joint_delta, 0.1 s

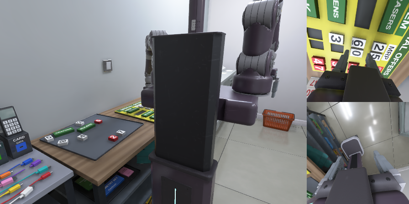R joints 10 -5 29 129 0 27 2, 294 -230 239, 0 0 -100, -21 -98 0, 94. L joints 42 48 32 69 0 31 135, 398 488 60, 0 0 -100, 6 100 0, 53. Torso joints 826. Base. Camera -681 -202 457, 81 50 -30, 52 -86 -2

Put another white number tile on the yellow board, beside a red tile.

R500499500501500500500500 L555435515555499496465500 B500500500
